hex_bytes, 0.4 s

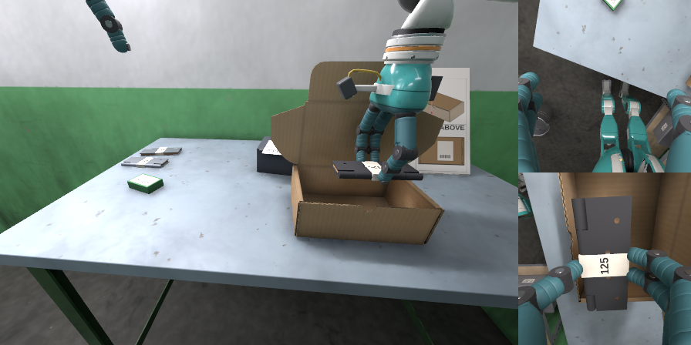R 192 143 298, 0 100 0, 6 0 100, 43, tips 0 -31 145, 12 30 146, -12 30 146. L -252 -31 290, 0 100 0, 97 0 25, 126, tips 0 75 145, 12 -74 147, -12 -74 147. Base. Camera 268, 0 47 88, 100 0 0

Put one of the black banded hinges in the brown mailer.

8A48008067FF81082FC60800800800800800800800800800800800800800800800000800800800800800800800800800800800800
